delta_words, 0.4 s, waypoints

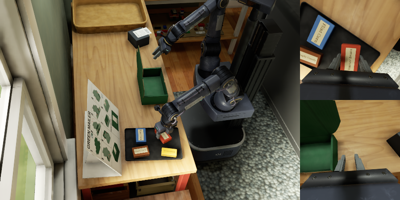R 114 1297 1487, -57 82 -8, -14 0 99, 28. L 158 1364 932, -6 99 9, 85 0 53, 54. Base. Camera 2152, 5 76 65, 100 -6 0

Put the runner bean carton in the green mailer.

R right 0 L left 8 up 28 away 79 ccw 25 close 4 B500500500
